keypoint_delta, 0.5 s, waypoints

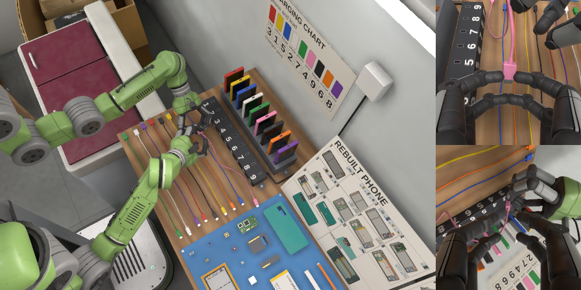R -82 1008 488, 33 61 72, -39 -60 70, 24, tips 18 -20 147, 18 20 147, -18 20 147, -18 -20 147. L -85 1082 547, 31 77 -55, -87 0 -49, 11, tips 18 14 130, 18 -13 131, -18 -6 130, -18 6 130. Base. Camera 1172, -1 91 42, 100 2 0

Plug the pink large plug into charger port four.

R496513514509495499515501493t500500500i500500500m500500500r500500500 L500500500509500505491500495t500495498i500507497m500506497r500494497 B500500500
